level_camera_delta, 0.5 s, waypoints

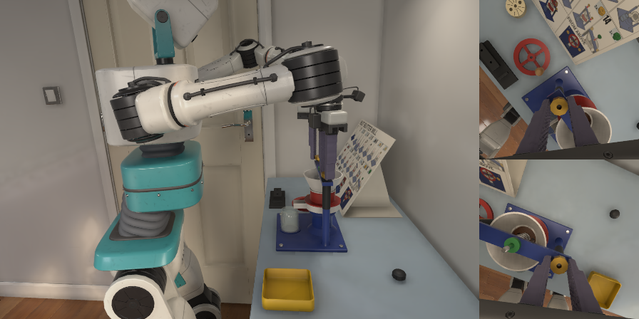R 216 272 795, 0 100 0, 11 0 -99, 29. L 237 273 964, 0 100 0, 83 0 -56, 29. Base. Camera 495, -2 27 96, 100 6 0

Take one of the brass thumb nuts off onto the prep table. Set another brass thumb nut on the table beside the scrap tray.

R500496500500434500471 L499496499500434500471
